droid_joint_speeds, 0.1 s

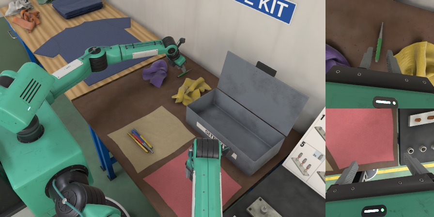R joints 119 79 -104 125 -78 99 -134, 426 -391 155, 0 0 -100, 0 -100 0, 110. L joints 89 19 -92 40 82 -64 26, 900 243 55, 43 0 -90, 3 -100 2, 33. Torso joints 505. Base. Camera 49 -682 1012, 43 56 -71, 78 -62 -2

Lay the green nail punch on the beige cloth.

[0.00, 0.00, 0.00, 0.00, 0.00, 0.00, 0.00, 0.00, -0.10, -0.11, 0.04, -0.25, 0.00, 0.09, -0.14, 0.70, 0.000, 0.000, 0.000, 0.00]
